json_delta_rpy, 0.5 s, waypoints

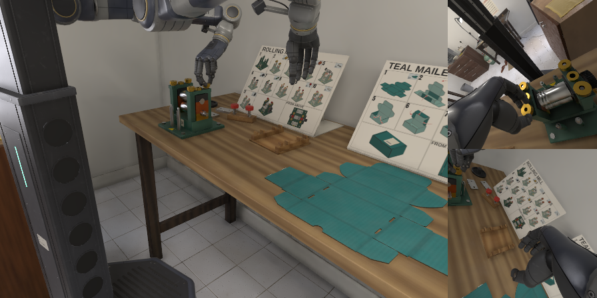R 375 -374 247, 0 0 -100, 94 35 0, 44, tips 15 17 124, 22 76 126, 4 76 126, -13 76 121, -27 78 109. L 440 -24 179, -1 0 -100, 100 -8 -1, 18, tips 17 -29 124, 25 -62 126, 6 -61 125, -10 -43 56, -22 -42 51. Base. Camera -405 -717 411, 74 54 -41, 59 -81 0

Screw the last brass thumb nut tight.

{"right": {"position": {"x": -0.4, "y": 0.6, "z": -0.4}, "thumb": {"thumb_x": 0.2, "thumb_y": -0.2, "thumb_z": 0.0}, "index": {"index_x": 0.0, "index_y": 0.6, "index_z": 0.0}, "middle": {"middle_x": 0.0, "middle_y": 0.1, "middle_z": 0.0}, "little": {"little_x": -0.1, "little_y": 0.1, "little_z": 0.0}}, "left": {"position": {"x": 0.5, "y": 0.8, "z": 3.5}, "rotation": {"roll": 0.2, "pitch": -0.5, "yaw": 3.3}, "thumb": {"thumb_x": -0.2, "thumb_y": 1.2, "thumb_z": 0.0}, "index": {"index_x": 0.0, "index_y": -1.0, "index_z": 0.0}, "middle": {"middle_x": 0.0, "middle_y": -1.0, "middle_z": 0.1}, "ring": {"ring_x": 0.6, "ring_y": 0.5, "ring_z": 0.5}, "little": {"little_x": 0.7, "little_y": 1.0, "little_z": 0.6}}}
